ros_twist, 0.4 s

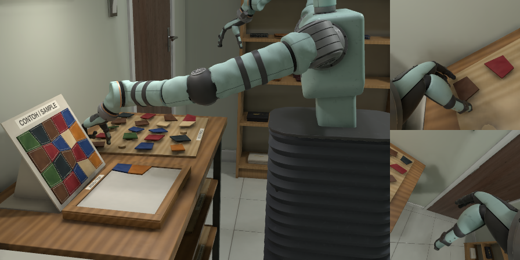R 361 -377 274, 0 0 -100, 91 -42 0, 81, tips 13 -10 103, 18 89 104, 3 90 105. L 709 173 33, 5 -27 -96, -98 -19 0, 43, tips 12 -1 105, 12 -76 105, 5 -37 62. Base. Camera 146 1393 486, 19 -93 -30, -98 -20 0

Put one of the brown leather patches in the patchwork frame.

right_twist: {linear: {x: 0.000, y: -0.001, z: 0.000}, angular: {x: 0.00, y: 0.00, z: 0.00}}
right_gripper: {position: 0.081}
right_thumb: {thumb_x: 0.000, thumb_y: 0.000, thumb_z: 0.000}
right_index: {index_x: 0.000, index_y: 0.000, index_z: 0.000}
right_middle: {middle_x: 0.000, middle_y: 0.000, middle_z: 0.000}
left_twist: {linear: {x: 0.001, y: -0.006, z: -0.018}, angular: {x: 0.00, y: 0.00, z: 0.00}}
left_gripper: {position: 0.036}
left_thumb: {thumb_x: 0.000, thumb_y: -0.005, thumb_z: 0.000}
left_index: {index_x: 0.000, index_y: 0.015, index_z: 0.000}
left_middle: {middle_x: 0.000, middle_y: 0.000, middle_z: 0.000}
cmd_vel: {linear: {x: 0.000, y: 0.000}, angular: {z: 0.000}}
